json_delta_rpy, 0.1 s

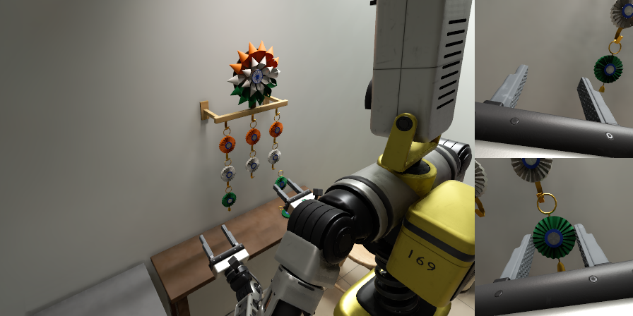R 448 -71 195, 98 0 22, 0 -100 0, 54. L 408 252 160, 95 0 32, 0 -100 0, 68. Camera -161 530 801, 72 -47 -50, -55 -83 -1

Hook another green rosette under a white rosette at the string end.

{"right": {"position": {"x": 6.2, "y": 2.1, "z": 2.7}, "rotation": {"roll": 0.1, "pitch": -2.0, "yaw": -0.1}, "grip": 0.45}}
